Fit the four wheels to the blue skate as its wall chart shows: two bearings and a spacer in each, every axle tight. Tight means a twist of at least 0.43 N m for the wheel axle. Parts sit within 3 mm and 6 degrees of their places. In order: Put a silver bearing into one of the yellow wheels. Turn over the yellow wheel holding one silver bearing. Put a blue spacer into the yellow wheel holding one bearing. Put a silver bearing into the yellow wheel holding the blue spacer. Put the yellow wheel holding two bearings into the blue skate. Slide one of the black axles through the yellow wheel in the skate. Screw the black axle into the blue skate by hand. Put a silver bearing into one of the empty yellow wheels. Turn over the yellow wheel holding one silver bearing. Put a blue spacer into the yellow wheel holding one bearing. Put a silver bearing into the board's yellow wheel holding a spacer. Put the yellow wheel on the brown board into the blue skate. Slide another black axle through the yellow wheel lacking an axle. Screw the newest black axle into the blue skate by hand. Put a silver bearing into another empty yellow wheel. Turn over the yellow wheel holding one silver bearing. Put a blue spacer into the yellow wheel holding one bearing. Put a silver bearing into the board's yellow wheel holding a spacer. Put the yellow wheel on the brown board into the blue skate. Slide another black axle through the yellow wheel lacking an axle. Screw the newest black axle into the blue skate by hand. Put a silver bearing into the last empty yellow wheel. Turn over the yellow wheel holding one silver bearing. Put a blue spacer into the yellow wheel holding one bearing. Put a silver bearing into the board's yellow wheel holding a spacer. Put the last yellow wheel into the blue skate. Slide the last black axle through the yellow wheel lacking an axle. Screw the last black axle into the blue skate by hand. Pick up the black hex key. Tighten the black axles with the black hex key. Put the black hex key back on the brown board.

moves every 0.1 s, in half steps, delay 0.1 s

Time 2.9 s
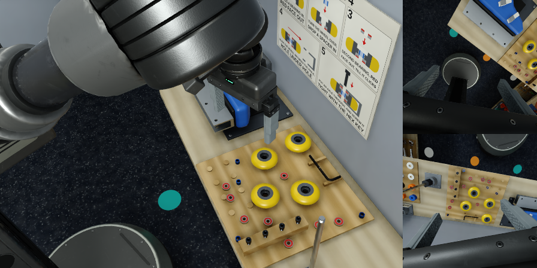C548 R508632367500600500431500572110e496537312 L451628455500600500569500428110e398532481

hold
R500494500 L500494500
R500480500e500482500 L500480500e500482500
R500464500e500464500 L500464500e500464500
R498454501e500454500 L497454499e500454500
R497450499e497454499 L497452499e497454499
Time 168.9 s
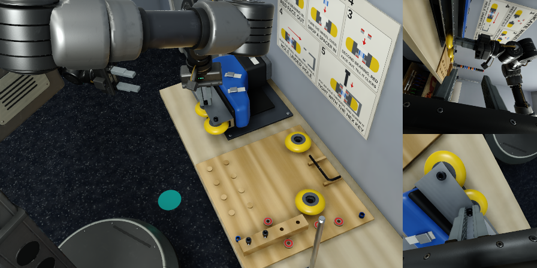C548 R484700454500600500401500513012e513608407 L435684467591500460500400499046e315658476

R498500501500608500500
R498500501500568500500
R498500501500526500500
hold
hold
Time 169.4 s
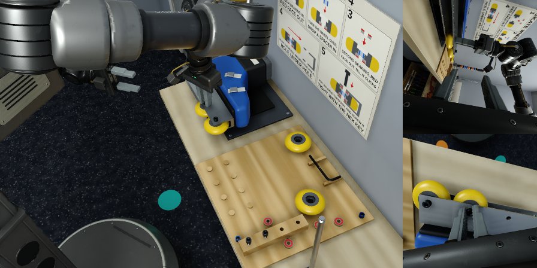C548 R484700454500600500428500570012e513609407 L435684467591500460500400499046e315658476

R500500500500500500514
R498500501500498500509
hold
R500500500
R502500499500492500500
R502500499500452500500
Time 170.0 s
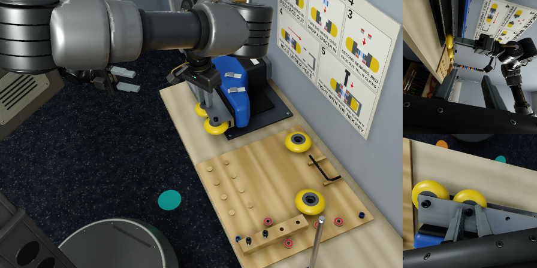C548 R484700455500600500428500569021e513609407 L435684467592500460500400499046e315658475

R500500500500406500500e506480508
R500500500500384500500
R500498500500382500500
R500498500500382500500
R499500498500382500500e501476513
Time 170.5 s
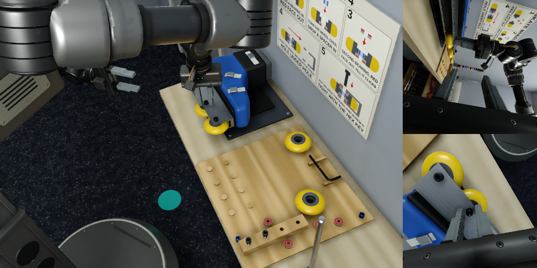C548 R484700455500600500400500495021e514605409 L435684467591500460500400499046e315659476

R500500500500380500500
R500498500500382500500
R500498500500382500500
R498500501500382500500e497476519
R500500500500382500500
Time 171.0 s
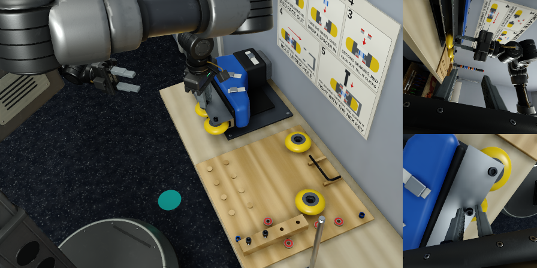C548 R484700454500600500461500408021e514599412 L435684467591500460500400499046e315658475

R500498500500382500500
R500498500500382500500e497474517
R500498500500380500500
R499500498500380500500
R500500500500384500500
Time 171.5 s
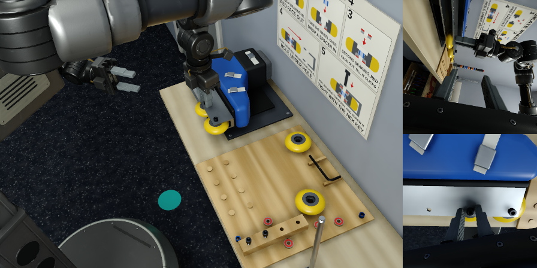C548 R484700455500600500566500425021e513592417 L435684467591500460500400499046e315658476

R501498502500384500500e497492508
R500500500500382500500e500500500
R499500498500380500500e503498497
R499500498500382500500e502506495
R500500500500384500500
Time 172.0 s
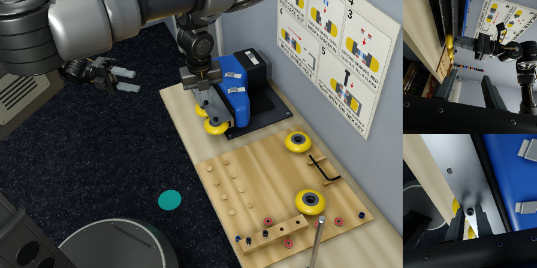C548 R484700455500600500596500527021e513590418 L435684467591500460500400499046e315658475

R500500500500390500487e501502497
R500498500500430500500
R502500499500476500500
hold
R500500500500510500500
